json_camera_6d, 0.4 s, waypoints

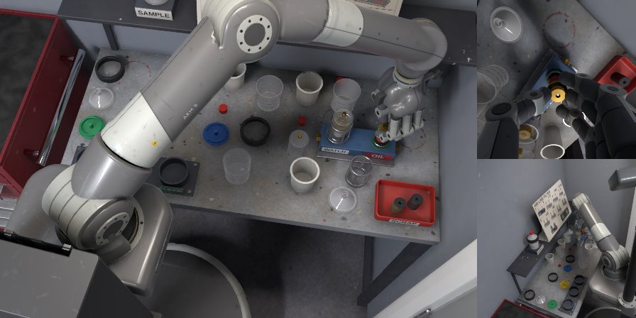R 360 -85 1234, 4 49 87, 42 78 -46, 20, tips 0 -20 176, 30 12 176, 0 23 179, -30 11 176. Base. Camera 1199, -1 -44 -90
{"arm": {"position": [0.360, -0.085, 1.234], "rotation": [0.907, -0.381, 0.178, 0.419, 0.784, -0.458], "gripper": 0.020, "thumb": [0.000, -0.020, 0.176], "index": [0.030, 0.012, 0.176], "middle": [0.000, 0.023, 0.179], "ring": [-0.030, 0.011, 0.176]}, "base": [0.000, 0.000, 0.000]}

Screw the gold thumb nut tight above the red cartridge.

{"arm": {"position": [0.362, -0.083, 1.234], "rotation": [0.913, 0.364, -0.186, -0.409, 0.792, -0.453], "gripper": 0.005, "thumb": [0.000, -0.011, 0.172], "index": [0.030, 0.012, 0.176], "middle": [0.000, 0.011, 0.175], "ring": [-0.030, 0.011, 0.177]}, "base": [0.000, 0.000, 0.001]}
